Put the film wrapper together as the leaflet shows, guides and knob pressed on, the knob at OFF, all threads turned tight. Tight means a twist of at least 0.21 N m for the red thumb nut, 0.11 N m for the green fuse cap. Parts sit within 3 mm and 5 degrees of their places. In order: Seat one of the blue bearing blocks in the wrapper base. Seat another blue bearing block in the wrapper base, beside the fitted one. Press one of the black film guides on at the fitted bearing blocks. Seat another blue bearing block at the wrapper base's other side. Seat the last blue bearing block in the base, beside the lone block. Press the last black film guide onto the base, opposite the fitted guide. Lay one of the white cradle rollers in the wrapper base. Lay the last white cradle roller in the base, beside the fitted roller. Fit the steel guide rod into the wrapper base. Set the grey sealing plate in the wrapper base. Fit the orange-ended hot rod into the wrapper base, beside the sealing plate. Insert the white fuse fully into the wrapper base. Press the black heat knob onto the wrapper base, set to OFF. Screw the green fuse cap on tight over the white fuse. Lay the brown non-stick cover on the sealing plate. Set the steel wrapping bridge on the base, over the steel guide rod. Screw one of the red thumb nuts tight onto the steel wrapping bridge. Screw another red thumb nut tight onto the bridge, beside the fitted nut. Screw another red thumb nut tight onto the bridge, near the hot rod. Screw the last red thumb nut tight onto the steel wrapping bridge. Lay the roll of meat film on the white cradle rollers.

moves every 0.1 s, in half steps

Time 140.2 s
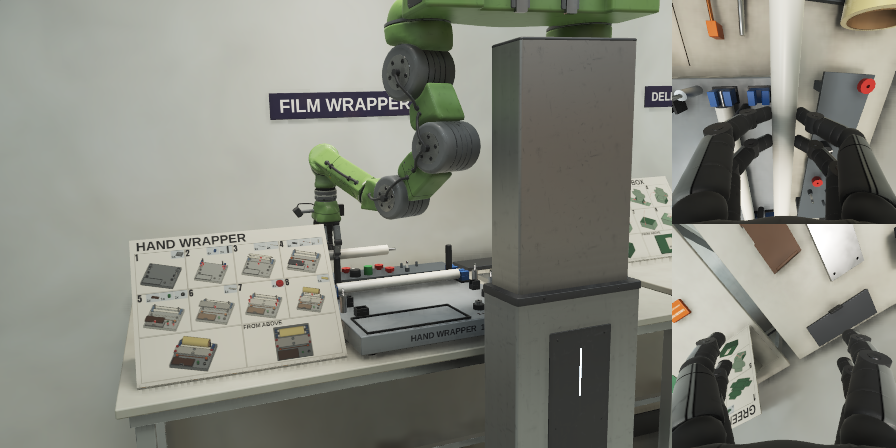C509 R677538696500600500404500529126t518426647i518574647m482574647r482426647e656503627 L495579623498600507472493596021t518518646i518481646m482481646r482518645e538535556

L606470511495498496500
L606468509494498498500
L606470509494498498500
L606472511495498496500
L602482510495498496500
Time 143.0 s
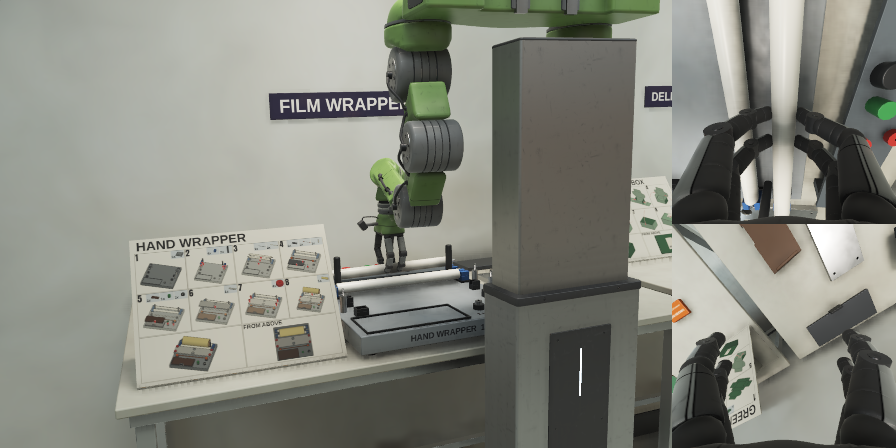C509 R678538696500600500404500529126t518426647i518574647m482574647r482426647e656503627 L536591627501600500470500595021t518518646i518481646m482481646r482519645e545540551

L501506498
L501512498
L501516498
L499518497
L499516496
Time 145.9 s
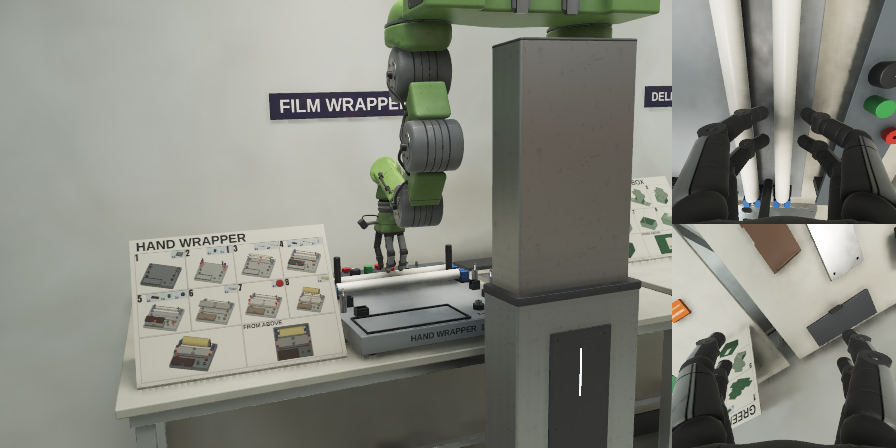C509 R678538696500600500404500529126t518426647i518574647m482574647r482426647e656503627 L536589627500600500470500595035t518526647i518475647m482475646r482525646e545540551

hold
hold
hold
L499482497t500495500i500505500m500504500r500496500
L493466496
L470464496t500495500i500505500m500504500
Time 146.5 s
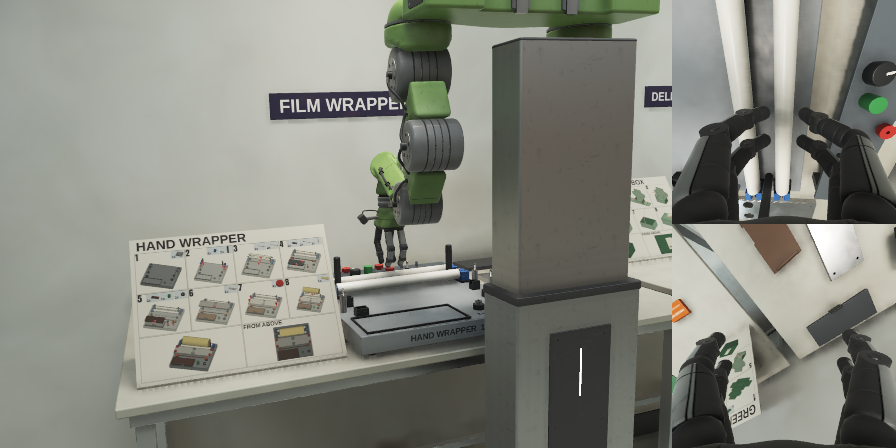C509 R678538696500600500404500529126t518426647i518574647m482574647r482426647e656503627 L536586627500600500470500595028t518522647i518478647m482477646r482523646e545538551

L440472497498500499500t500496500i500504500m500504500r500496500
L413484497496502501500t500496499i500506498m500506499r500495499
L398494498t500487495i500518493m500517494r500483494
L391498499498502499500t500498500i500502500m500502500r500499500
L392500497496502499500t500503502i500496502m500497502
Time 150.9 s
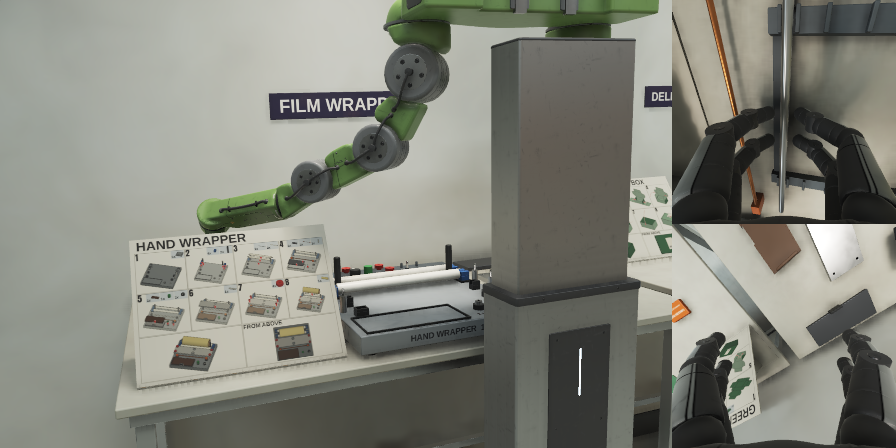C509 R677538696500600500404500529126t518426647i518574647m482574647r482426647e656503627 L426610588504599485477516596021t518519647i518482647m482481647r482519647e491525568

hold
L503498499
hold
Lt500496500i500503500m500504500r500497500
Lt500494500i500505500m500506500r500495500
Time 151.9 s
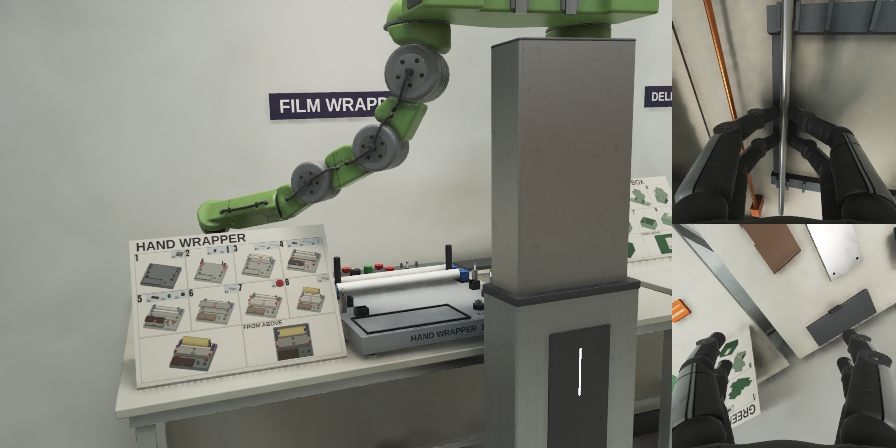C509 R677538696500600500404500529126t518426647i518574647m482574647r482426647e656503627 L426611588504599485477515596006t518511648i518488648m482488648r482511647e491525568

Lt500496498i500504498m500504498r500498499
Lt500493497i500509496m500510496r500493497
Lt500489496i500514494m500515494r500489495
Li500515494m500515494r500488495
L501492498
L501482498i500513495
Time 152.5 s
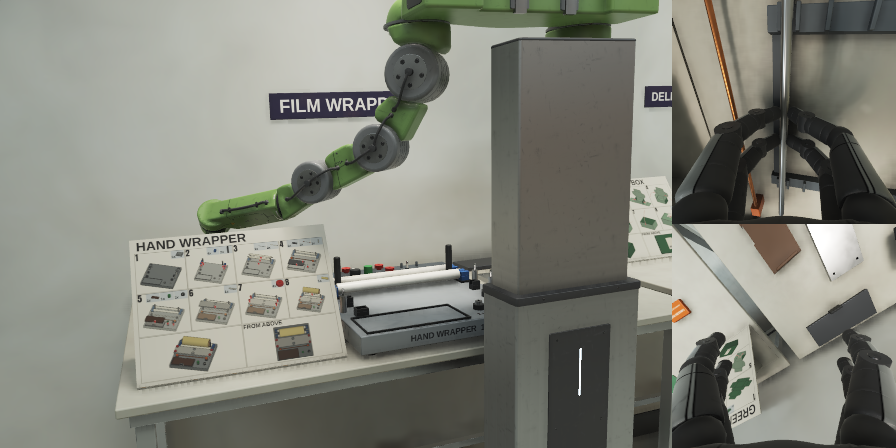C509 R677538696500600500404500529126t518426647i518574647m482574647r482426647e656503627 L426610588504599485477515596005t518510647i518489647m482489647r482510647e491525568

L501470498499500502500
L501464498
L503464499
L503468499
L503482499
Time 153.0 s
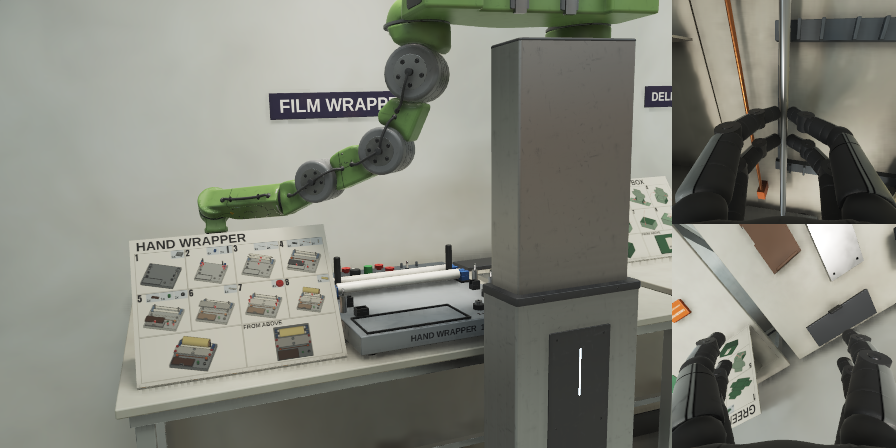C509 R677538696500600500404500529126t518426647i518574647m482574647r482426647e656503627 L426602588503599485477515596005t518510647i518489647m482490647r482510647e493525567

hold
hold
L501474498t500488495i500517493m500516493r500486494
L503450499t500482491i500524487m500524487r500478488
L503424499t500480489i500527485m500527485r500475486
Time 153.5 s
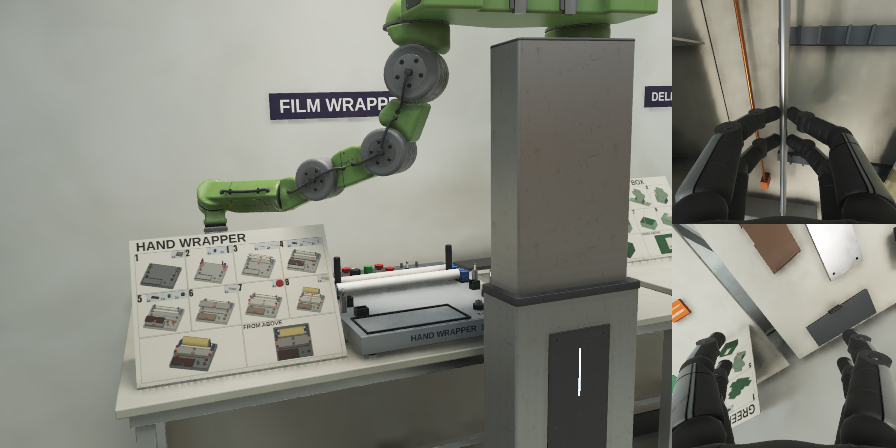C509 R677538696500600500404500529126t518426647i518574647m482574647r482426647e656503627 L426596588503599485477516596004t518509647i518489647m482490647r482510646e494524566

L506412500i500527485
L519406506
L541416517501500498500t500481490
L568440530503500499500
L590464542502498501500
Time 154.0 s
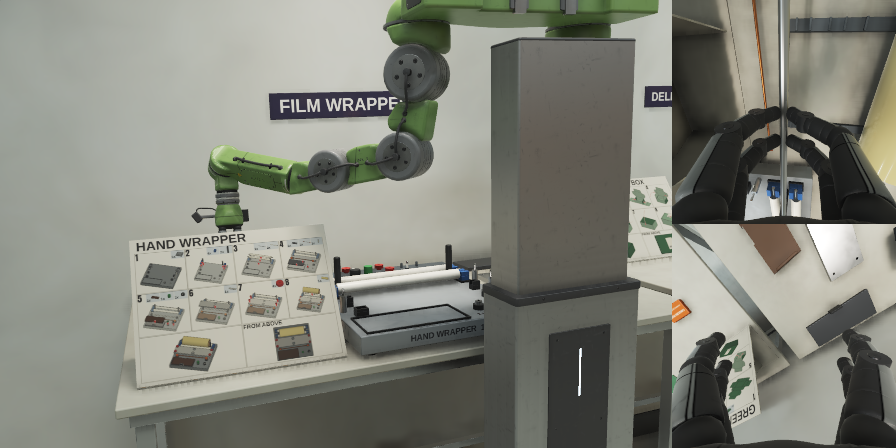C509 R677538696500600500404500529126t518426647i518574647m482574647r482426647e656503627 L436576593502599486477514596003t518509647i518489647m482490647r482510646e501519566

L603482546502498501500e572510498
L606490549504498499500
L606494549504498499500
L607494547
L604494548503498499500
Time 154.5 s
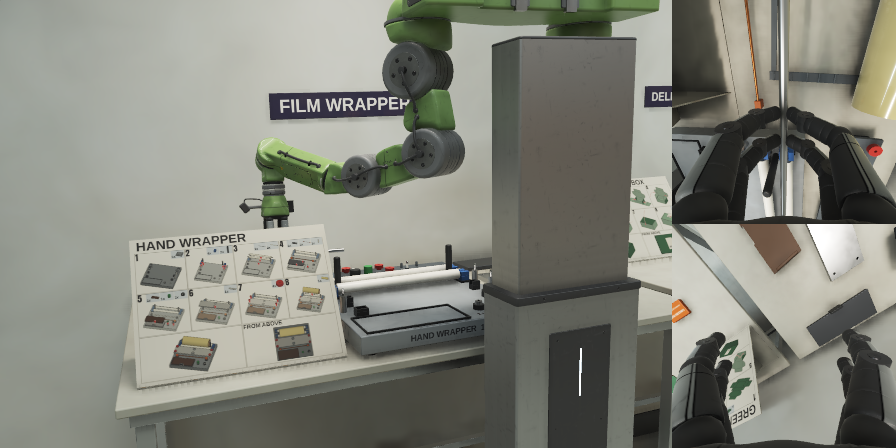C509 R677538696500600500404500529126t518426647i518574647m482574647r482426647e656503627 L463574606501599489475511596003t518509647i518489647m482490647r482510646e520523564

L604494548504498499500
L604494548504498499500
L607494547504498499500
L607494547504498501500
L605494545504498501500
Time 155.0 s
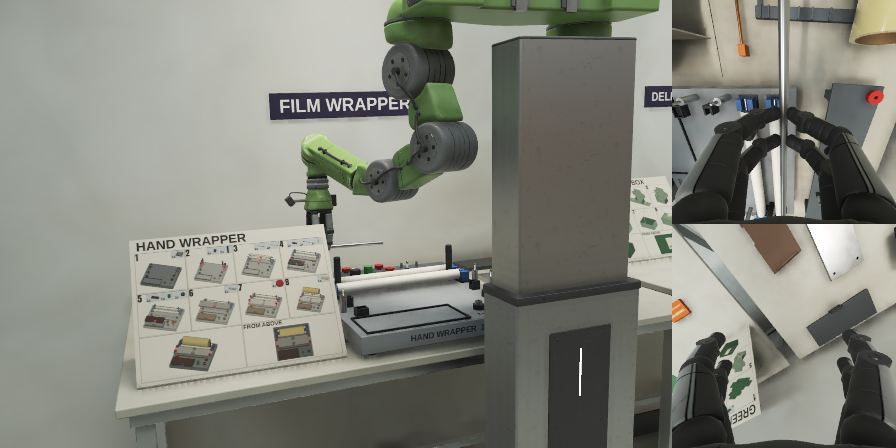C509 R678538696500600500404500529126t518426647i518574647m482574647r482426647e656503627 L491572619499600493473507596003t518509647i518489647m482490647r482510646e533526562

L608494535504498499500
L610494523
L611494500504500499500
L610492477504498499500
L604494452504498499500
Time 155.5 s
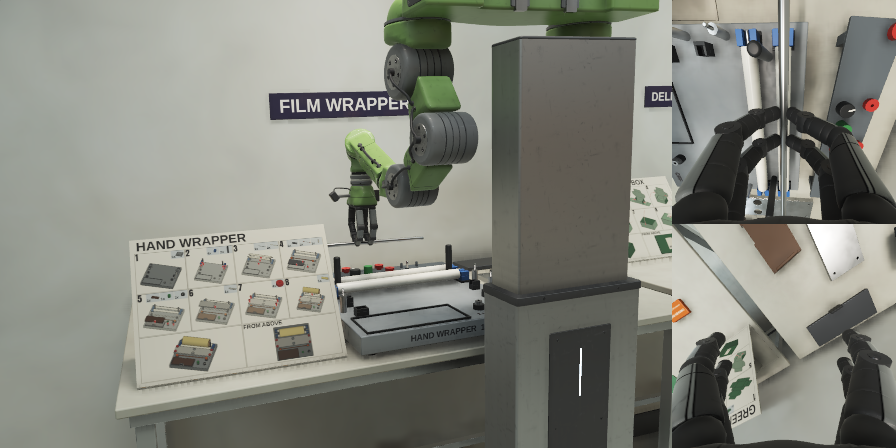C509 R678538696500600500404500529126t518426647i518574647m482574647r482426647e656503627 L520571621499600496472503596003t518509647i518489647m482490647r482510646e542529554

L593494433
L583496418503500499500
L577496411503498499500
L571502410e503496398
L566512414500498500500i500528485e493496405
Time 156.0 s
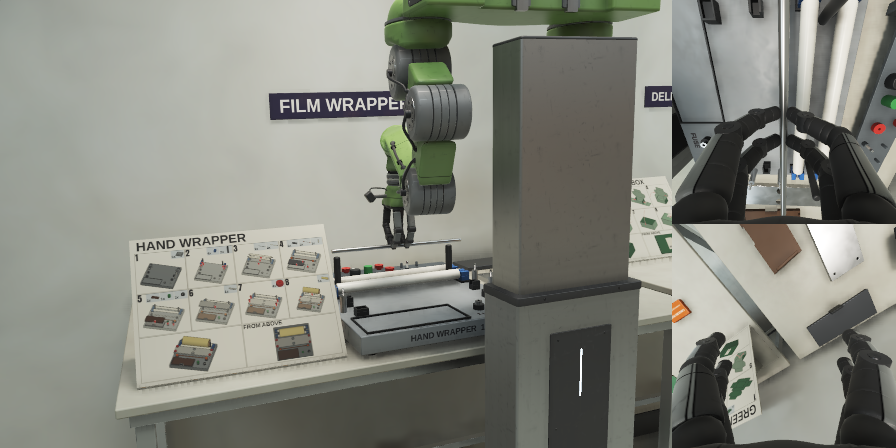C509 R678538696500600500404500529126t518426647i518574647m482574647r482426647e656503627 L541570600498600500471500596003t518509647i518489647m482490647r482510646e547530529

L549542434500500500500
L531568457
L513580479
L502578492
L501560498
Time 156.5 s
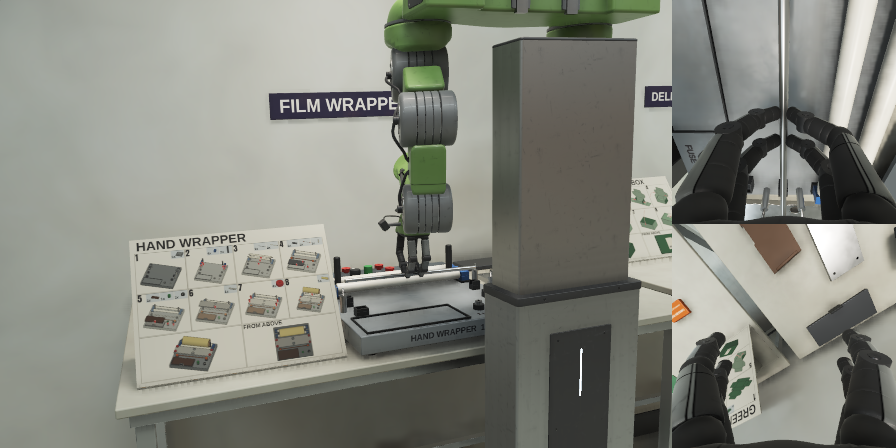C509 R677538696500600500404500529126t518426647i518574647m482574647r482426647e656503627 L547588593498600499471500596003t518509647i518489647m482490647r482510646e545537517

L501536496
L499516496
L499504496
hold
hold
hold
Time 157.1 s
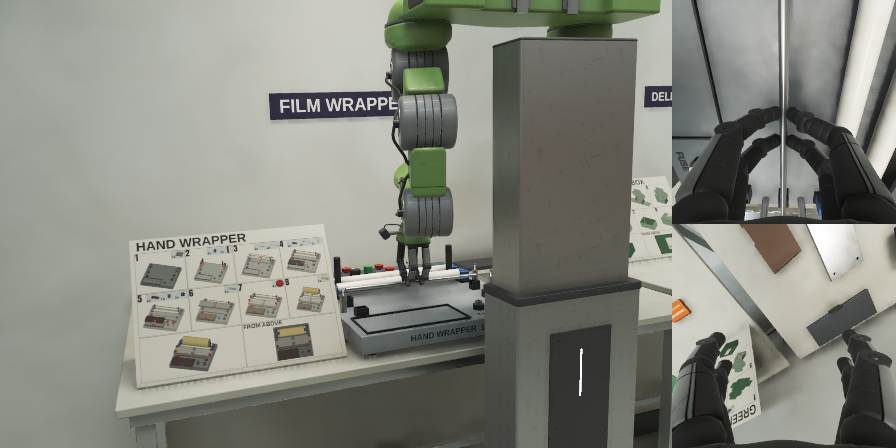C509 R678538696500600500404500529126t518426647i518574647m482574647r482426647e656503627 L547592592498600499471500596003t518509647i518489647m482490647r482510646e544539516

hold
hold
hold
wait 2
L497498497
hold
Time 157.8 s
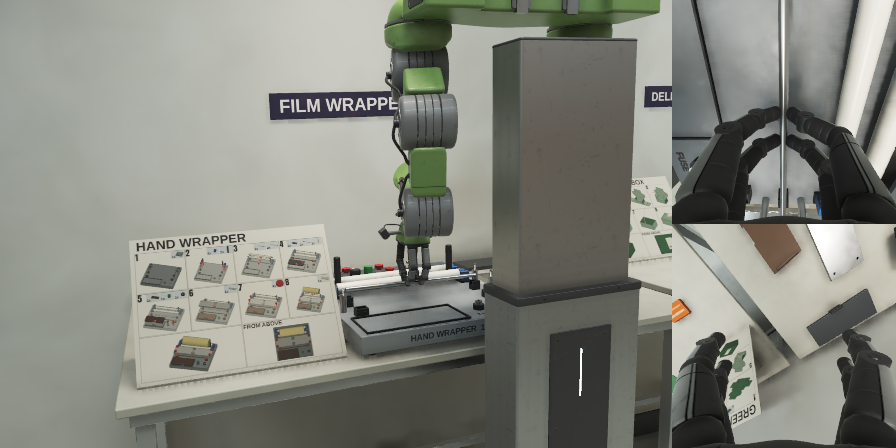C509 R678538696500600500404500529126t518426647i518574647m482574647r482426647e656503627 L547592592498600499471500596003t518509647i518489647m482490647r482510646e545539516

hold
hold
L499502497
L499506497
L501508498
L501510498
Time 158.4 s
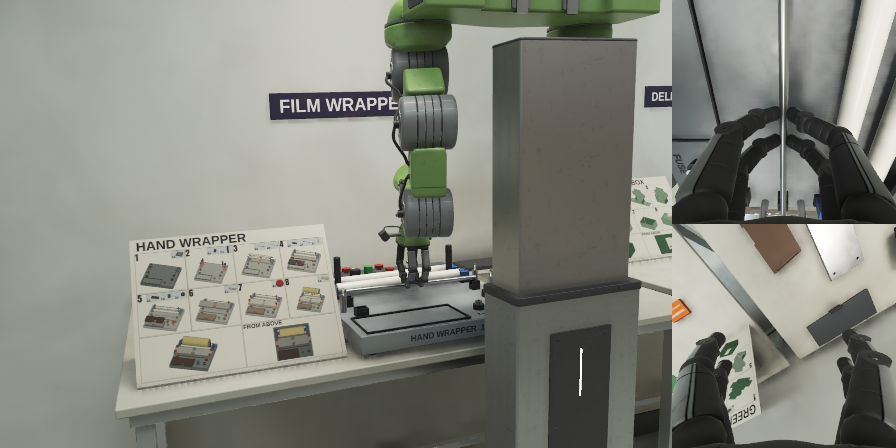C509 R678538696500600500404500529126t518426647i518574647m482574647r482426647e656503627 L547593592498600499471500596003t518509647i518489647m482490647r482510646e545539516

L499508497
L499506497
L501502496
L503500497
L503498499i500528484m500526486
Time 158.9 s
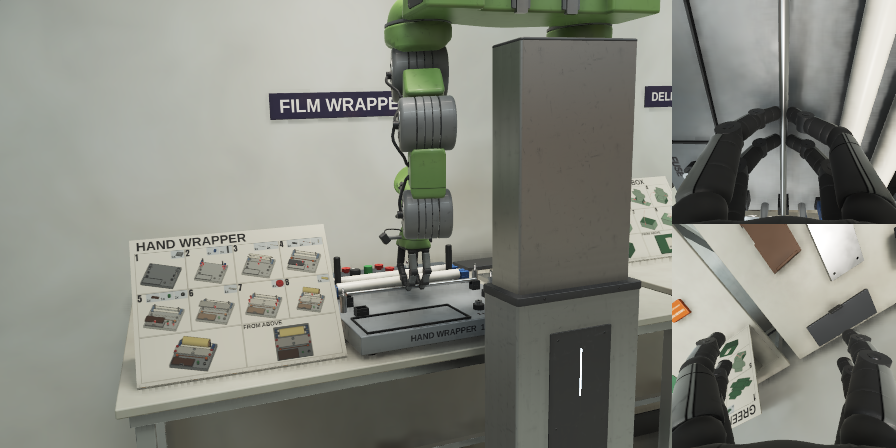C509 R678538696500600500404500529126t518426647i518574647m482574647r482426647e656503627 L547595592498600499471500596003t518509647i518489647m482490647r482510646e544540516

L503498499
L503500499
L501504498
hold
L501502498
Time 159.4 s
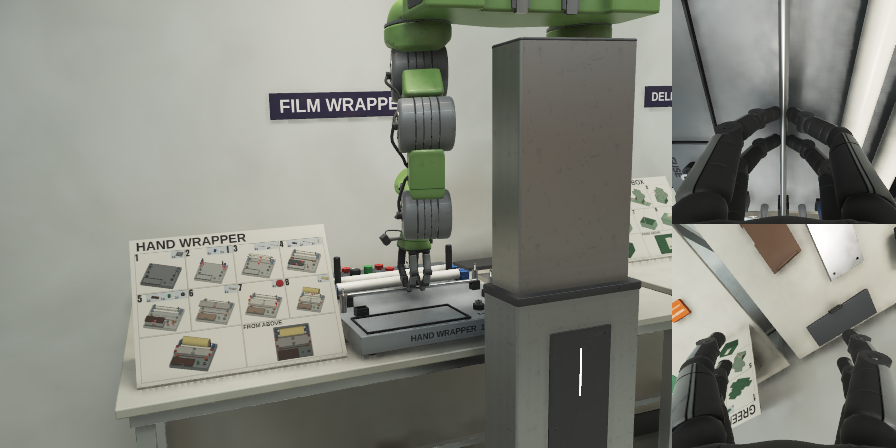C509 R677538696500600500404500529126t518426647i518574647m482574647r482426647e656503627 L547596592498600499471500596003t518509647i518489647m482490647r482510646e544540516

L499504497
L499508497503500499500
L499506497
L497504497501500498500
L497502497
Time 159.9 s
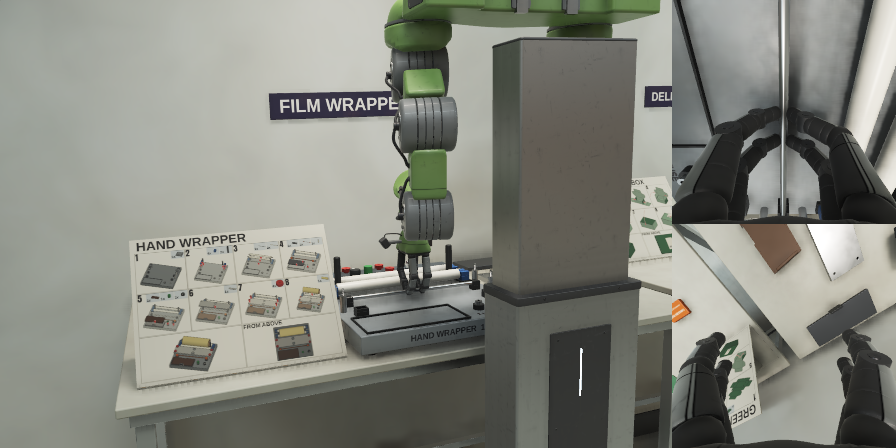C509 R678538696500600500404500529126t518426647i518574647m482574647r482426647e656503627 L547598592499600500471500596003t518509647i518489647m482490647r482510646e545540515

L497502497
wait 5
L501502498t500490495i500515493m500514494r500487494
Lt500501500i500501500m500501500r500499500
Li500499500m500499500r500501500
Lt500501500i500498500m500498500r500501500
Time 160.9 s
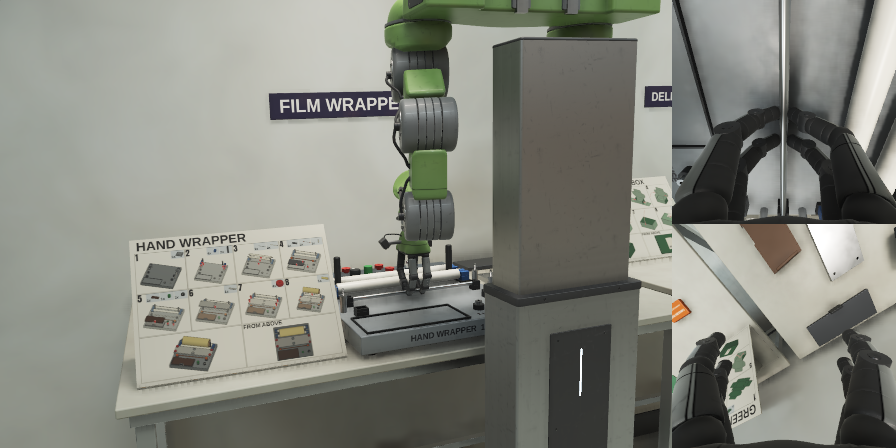C509 R678538696500600500404500529126t518426647i518574647m482574647r482426647e656503627 L547598592499600500471500596007t518511647i518488647m482489647r482511647e545540515

Lt500501500i500498500m500498500r500502500
Lt500502500i500498500m500498500r500502500
Lt500507499i500495499m500494499r500507499
Lt500506499m500496499r500505500
L499498497i500497499r500503500
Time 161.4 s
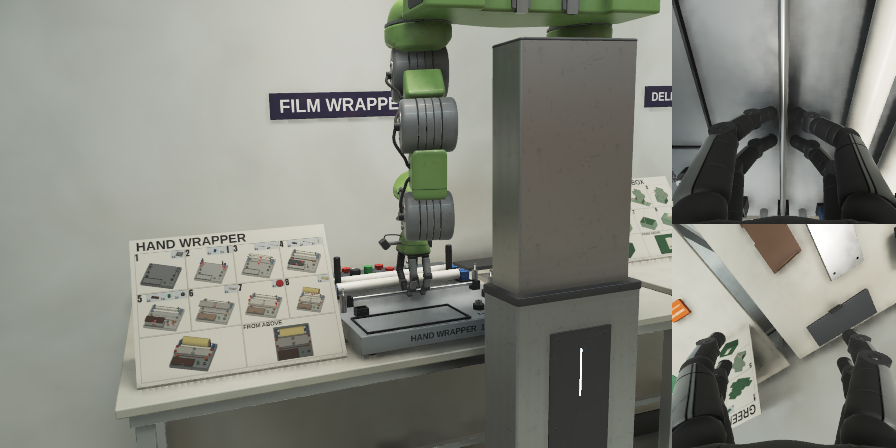C509 R678538696500600500404500529126t518426647i518574647m482574647r482426647e656503627 L547598592499600500471500596014t518515647i518485647m482485647r482515646e545541515

Lt500501500i500499500m500499500
hold
hold
L499498497
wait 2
L499500497
hold
R491502495500504500500t500505500i500495500m500495500r500505500 L499490497
R475508494500510500500 L498472499
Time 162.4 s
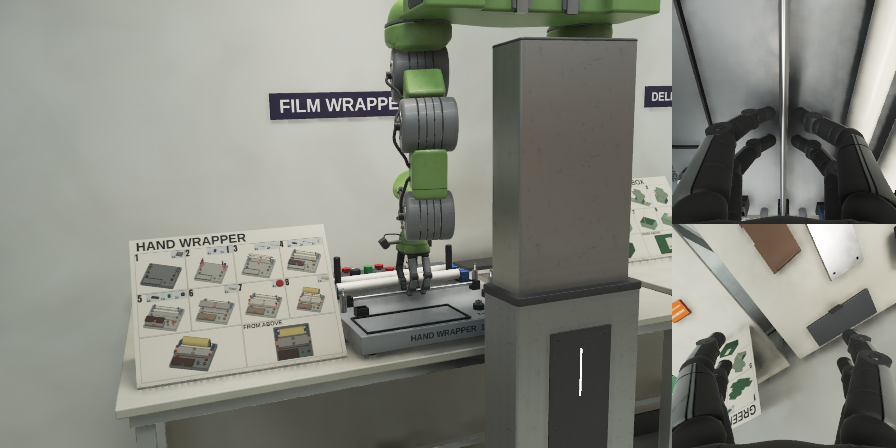C509 R677538696500600500405500530126t518427647i518573647m482573647r482427647e656503627 L547597592499600500471500596019t518517646i518483646m482483646r482517646e545540515

R452522491500520500500e475518486 L488456511500494500500e501498504
R430542490500530500500t500503500i500496500m500496500r500504500 L474450529500482500500e513492538
R418554493500536500500t500502501i500495501m500495501r500505501 L459454548500470500500
R415560496500538500500t500517504i500474504m500474504r500526504 L451462560500464500500
R419560503500538500500t500502500i500499500m500499500r500501500 L450468564500462500500
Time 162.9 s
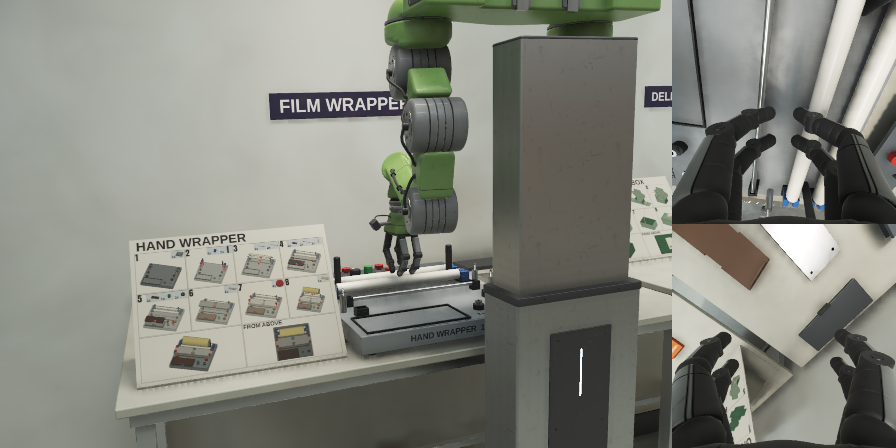C509 R660549694500600500416500554111t518435648i518562648m482562648r482438648e648514624 L539586602499600500453500588019t518517646i518483646m482483646r482517646e548539527

R424558509500538500500t500512502i500481502m500481502r500519502 L450466564500462500500
R429556519502538501500t500492497i500512497m500512497r500488497 L451466562500462500500
R434558527502538501500 L449466559502462501500
R441558540502538501500i500514497m500514497 L448468557502462501500
R449556555502538501500t500497499 L449468555500462500500e480474567
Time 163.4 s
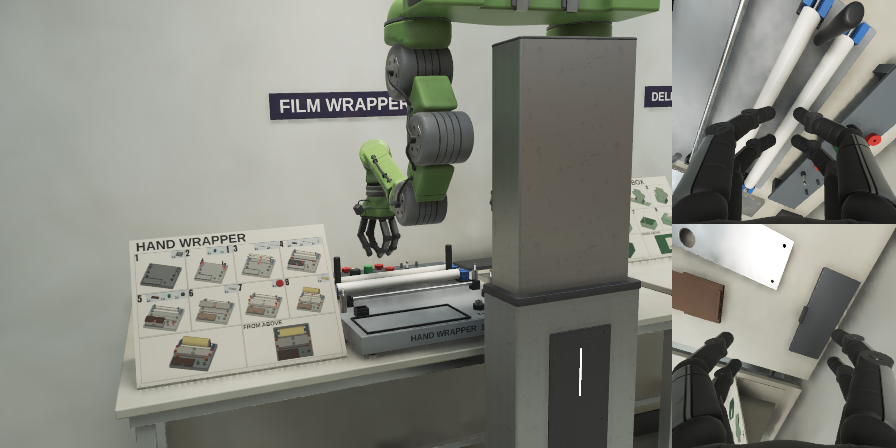C509 R641566701500600499440501580113t518434647i518563647m482563647r482437647e640528628 L526577619500600500425500567019t518517646i518483646m482483646r482517646e545537547

R455556567502538501500 L448468550500462500500
R461556576502536501500 L445466545502460501500
R468546567504532501500 L443464540501460503500e475464551
R478536550504524501500 L443468534500462500500
R487522527504514501500 L443466528502462501500e473464544
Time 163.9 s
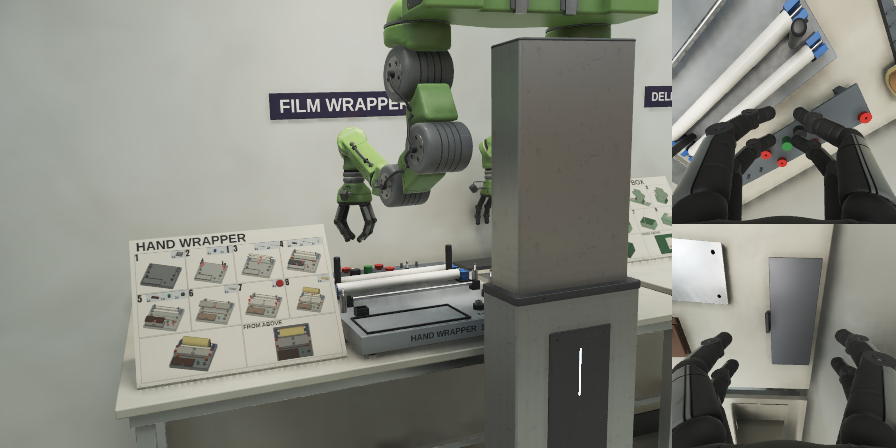C509 R631580719500600499466501594116t518434647i518566647m482566647r482435647e636521642 L511569631500600499407500536019t518517646i518483646m482483646r482517646e538529562

L440466523502462501500e472470541
Re501474504 L438466518501462503500e469470538
Re499478504 L437468513501462503500e467470536
R501498498e499500502 L436468509502462501500e467468529
Re499500504 L434468504500462500500e466466527
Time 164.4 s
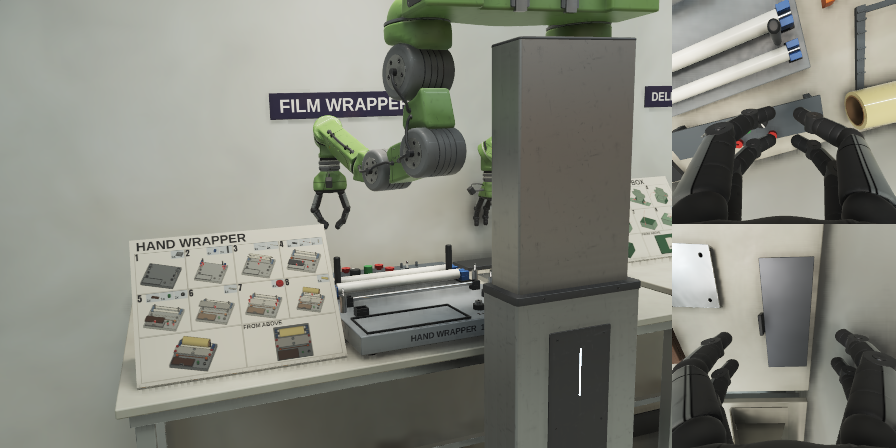C509 R631581720500600500469500595116t518434647i518566647m482566647r482435647e636520643 L494560636500600500400500501019t518517646i518483646m482483646r482517646e530520571

L432466497500462500500e465470524
L430466490502462501500e465474518
Re499494504 L428466481501462503500e465470512
L426466474499462502500e463470509
Re499496504 L425466472500462500500e459474510
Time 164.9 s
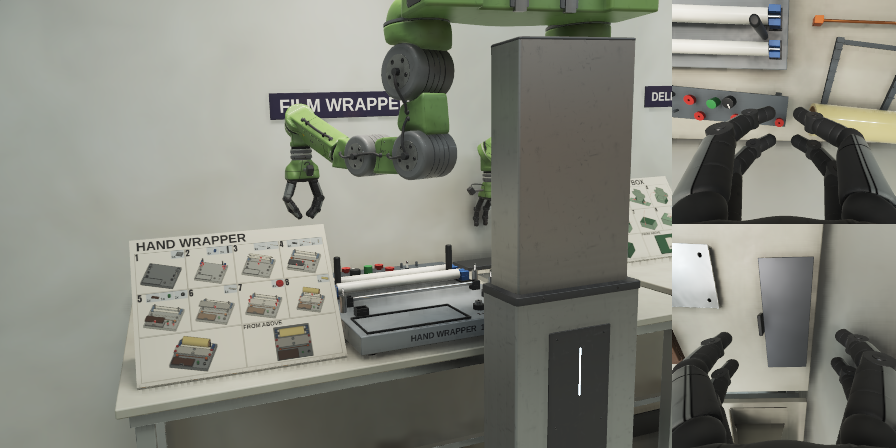C509 R631581720500600500469500595116t518434647i518566647m482566647r482435647e636520642 L475552634500600500406500466019t518517646i518483646m482483646r482517646e521512575

Re499496504 L425468472500462500500e458470507
Re499500504 L426468470499462502500e458468505
Re499500504 L426466470499462502500e458464505
L424466467500462500500e455462504
L426466468502462501500e452466506
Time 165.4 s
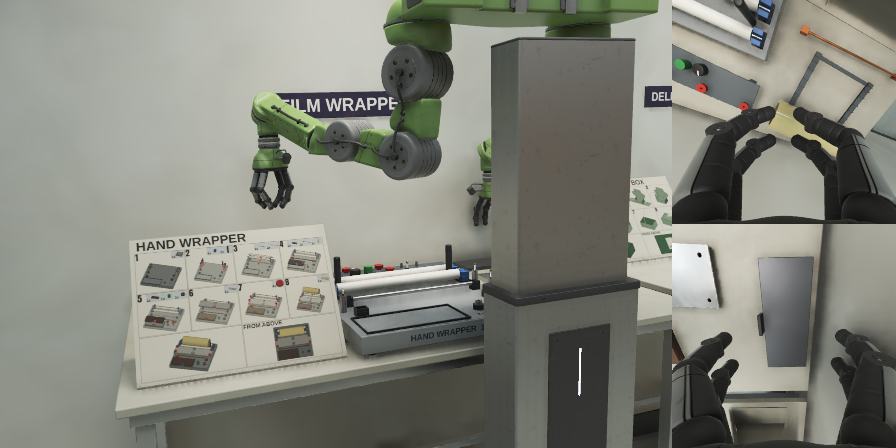C509 R631581720500600500469500595116t518434647i518566647m482566647r482435647e636520643 L455543626501600500424500435019t518517646i518483646m482483646r482517646e510502576

L433470472501466503500
L450478478499474502500
L471486484499484502500
L490492493
hold
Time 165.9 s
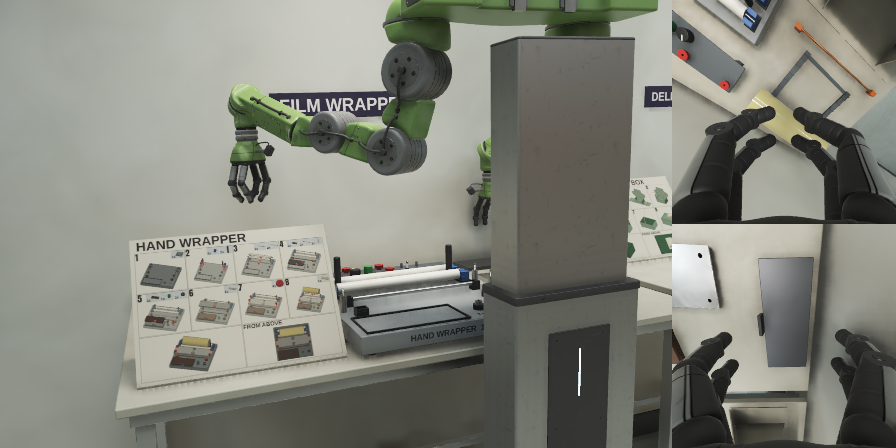C509 R630581720500600500469500595116t518434647i518566647m482566647r482435647e636520643 L443539622500600500439500421019t518517646i518483646m482483646r482517646e502498577

hold
hold
hold
hold
R503498497 L503500499
L504498499
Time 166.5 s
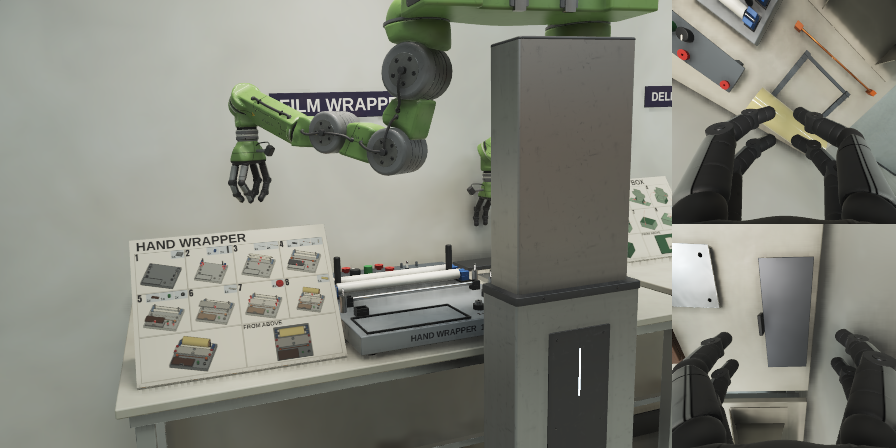C509 R631581720500600500469500595116t518434647i518566647m482566647r482435647e636520643 L443539622500600500438500421019t518517646i518483646m482483646r482517646e502498577

hold
hold
hold
L501500498
R501508496e499504504 L501508498e497508503
R501522496e499520504 L501522496e497524503
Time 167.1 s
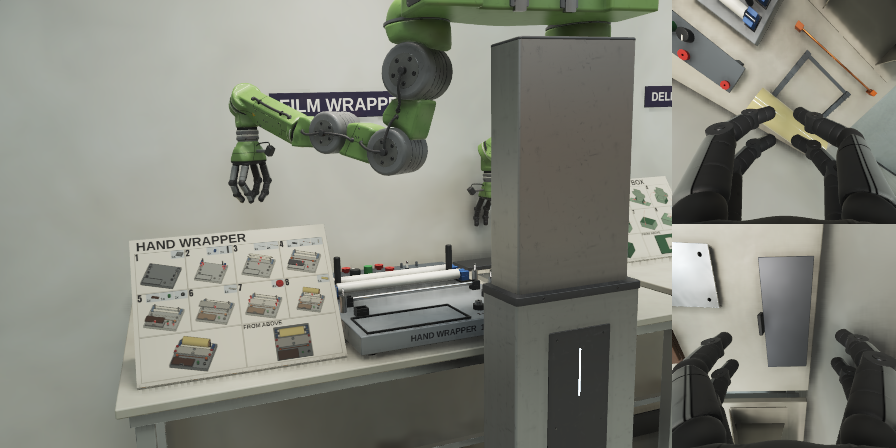C509 R631582720500600500469500595116t518434647i518566647m482566647r482435647e636520642 L443539622500600500438500421019t518517646i518483646m482483646r482517646e502499577

R501538496e499532504 L503540497e497540503
R501550498e499536504 L503550499e499548504
R501548498e499536504 L503548499e497546503
R501542496e499536504 L501542498e497542503
R503534497e499534504 L501534496e497536503
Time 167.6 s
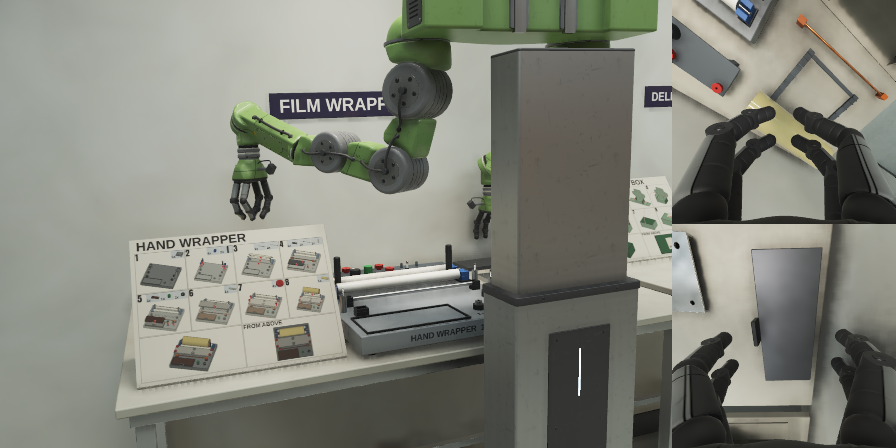C509 R631594720500600500469500595116t518434647i518566647m482566647r482435647e636530642 L443551622500600500438500421019t518517646i518483646m482483646r482517646e503510577

R503532497e499534504 L503532497e497536503
R501532496e499534504 L503532497e497536503
R501526496e499534504 L503524499e496530505
Re498520506 L501510498
hold
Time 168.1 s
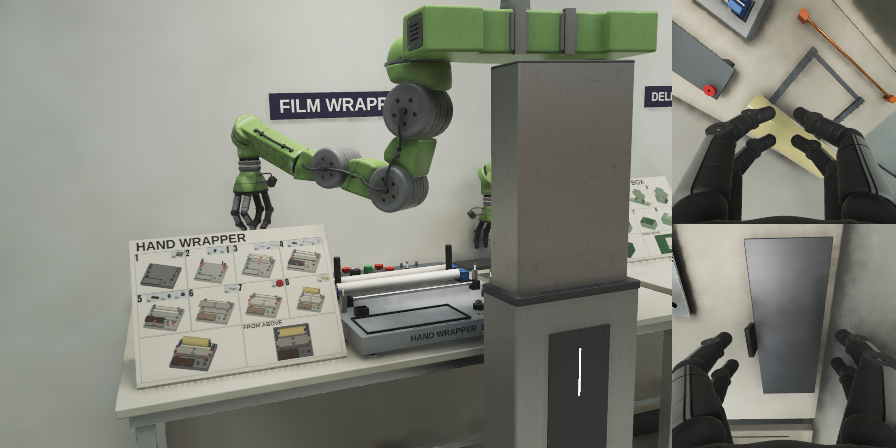C509 R631601720500600500468500595116t518434647i518566647m482566647r482435647e636540642 L443558622499600500438500421019t518517646i518483646m482483646r482517646e502518577

hold
hold
hold
hold
hold
hold
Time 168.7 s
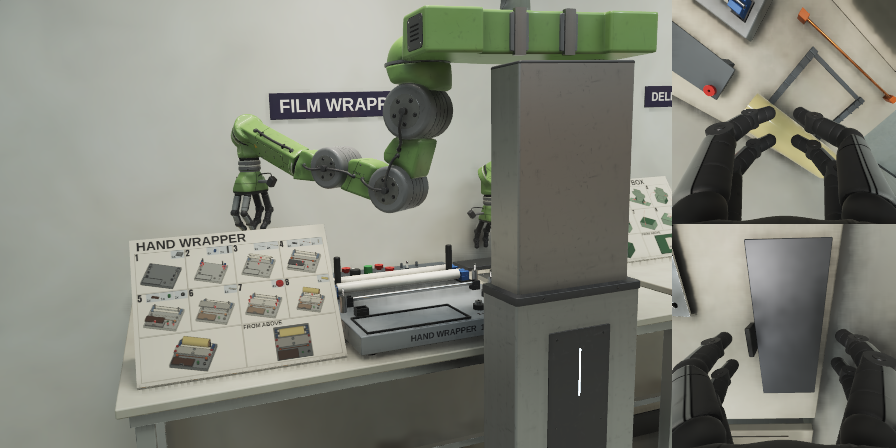C509 R631601720500600500469500595116t518434647i518566647m482566647r482435647e636540642 L443558622500600500438500421019t518517646i518483646m482483646r482517646e502518577

R501514498500502500500
R499530497
R497538497
R499536497
R501532498
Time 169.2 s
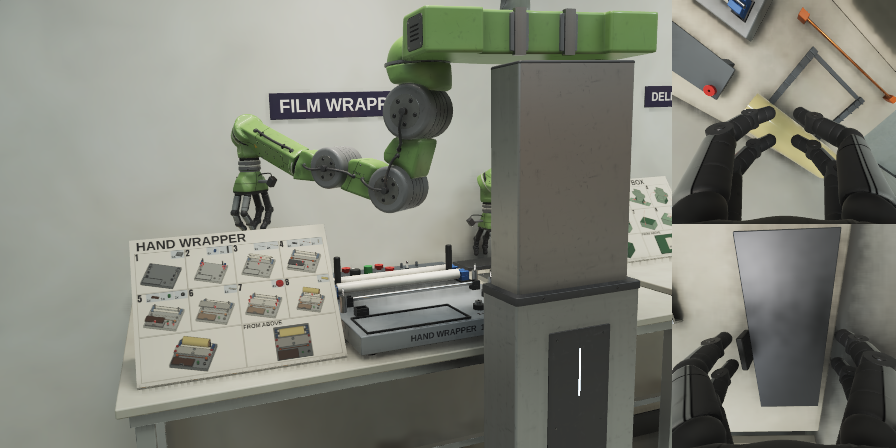C509 R630608720500600500469500595116t518434647i518566647m482566647r482435647e635539643 L443558622500600500438500421019t518517646i518483646m482483646r482517646e502518577

R503528497
R503516497
hold
hold
hold
Rt500507500i500495500m500495500r500504500
